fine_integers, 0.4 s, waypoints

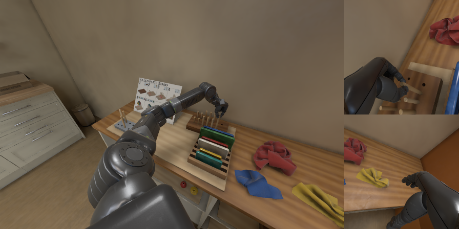R 503 -189 312, 0 0 -100, 100 0 0, 96, tips 15 -12 123, 21 106 124, 4 106 125, -13 107 122, -28 104 102. L 586 425 173, 6 -2 -100, -98 17 -7, 1, tips 15 -35 124, 16 -57 126, 7 -45 63, -10 -43 56, -22 -41 51. Base. Head 60 36. Camera 46 77 613, 40 70 -59, 86 -51 -2
50291,-18946,31218,-22199,-22201,40,9600,1495,-1202,12307,2112,10564,12424,395,10632,12533,-1255,10667,12163,-2814,10435,10223,58643,42528,17289,-19946,23808,-876,57,1518,-3546,12401,1590,-5674,12566,678,-4531,6255,-1016,-4288,5606,-2226,-4147,5117,0,0,0,10408,6251

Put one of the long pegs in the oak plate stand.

50353,-18954,31186,-22199,-22199,30,9600,1492,-1200,12307,2112,10562,12425,393,10631,12533,-1256,10666,12164,-2815,10434,10224,58543,42467,16950,-19911,23776,-683,0,1515,-3442,12401,1590,-5779,12566,674,-4526,6321,-1024,-4302,5584,-2156,-4165,5182,-2,-12,-1,10406,6251
